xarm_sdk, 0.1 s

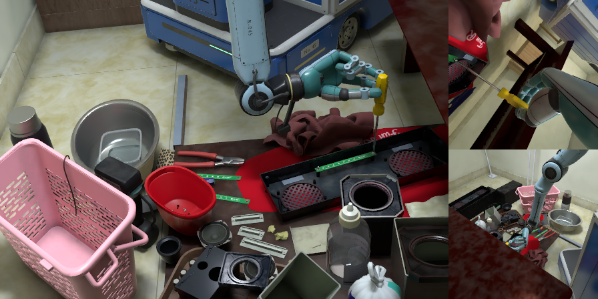R 381 593 225, -31 95 2, -95 -31 -4, 16, tips 17 40 147, 27 74 149, 6 74 149, -12 52 66, -26 49 61. Camera 1322 1165 1002, -50 -58 -65, -70 71 -10
arm.set_servo_cartesian([381.5, 593.2, 225.1, -59.7, 87.6, 48.6])
arm.set_gripper_position(121)
arm.move_thumb(16.9, 39.6, 147.1)
arm.move_index(27.4, 73.9, 149.4)
arm.move_middle(6.0, 73.6, 149.2)
arm.move_ring(-11.9, 51.5, 66.3)
arm.move_little(-26.2, 49.4, 61.0)

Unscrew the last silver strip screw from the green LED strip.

arm.set_servo_cartesian([382.4, 593.2, 222.7, -70.8, 87.9, 53.0])
arm.set_gripper_position(12)
arm.move_thumb(22.8, 70.3, 134.6)
arm.move_index(25.3, 56.8, 143.3)
arm.move_middle(6.4, 58.8, 142.3)
arm.move_ring(-12.1, 51.8, 66.0)
arm.move_little(-25.3, 48.6, 61.7)
